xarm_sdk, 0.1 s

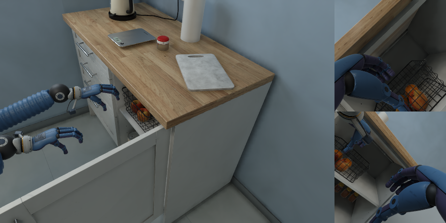R 404 497 186, 52 38 -77, 62 46 64, 75, tips 15 -4 143, 23 86 142, 6 86 142, -10 87 137. L 468 776 199, 55 34 -76, -65 -39 -65, 74, tips 15 3 142, 23 -86 142, 6 -86 142, -10 -87 137. Camera 863 -65 940, -10 75 -66, 98 17 5
right.set_servo_cartesian([404.0, 496.9, 186.5, 140.3, 0.2, 126.6])
right.set_gripper_position(549)
right.move_thumb(15.1, -3.9, 142.5)
right.move_index(22.9, 86.1, 142.3)
right.move_middle(5.9, 86.3, 142.1)
right.move_ring(-10.4, 86.8, 137.4)
left.set_servo_cartesian([467.9, 776.4, 198.5, -139.8, 0.1, -58.8])
left.set_gripper_position(544)
left.move_thumb(14.8, 3.4, 142.1)
left.move_index(22.9, -86.2, 142.1)
left.move_middle(5.9, -85.9, 141.8)
left.move_ring(-10.4, -86.9, 137.4)

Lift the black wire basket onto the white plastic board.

right.set_servo_cartesian([403.9, 496.7, 186.5, 140.2, 0.2, 126.6])
right.move_thumb(15.2, -4.2, 142.1)
right.move_index(22.9, 86.8, 142.2)
right.move_middle(6.4, 86.4, 142.1)
right.move_ring(-10.4, 86.7, 137.4)
left.set_servo_cartesian([474.4, 783.8, 197.4, -139.8, 0.1, -58.9])
left.set_gripper_position(505)
left.move_thumb(14.8, -0.7, 143.1)
left.move_index(22.9, -82.2, 142.1)
left.move_middle(5.9, -82.0, 141.8)
left.move_ring(-10.4, -83.0, 137.4)
